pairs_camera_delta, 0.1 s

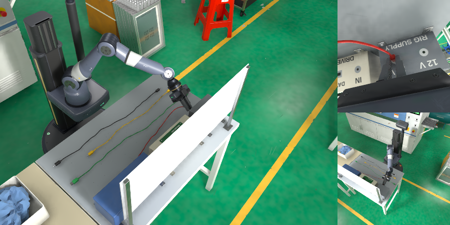R 111 -25 1709, 53 82 21, 65 -55 53, 12. Base. Camera 1345, 6 -65 -76

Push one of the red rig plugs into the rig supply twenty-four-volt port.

position x=+7 y=+5 z=-3 rotation rx=-0.2 ry=+0.2 rz=-0.3 grip=-12 | base forward=+0 left=+0 turn_left=+0.0
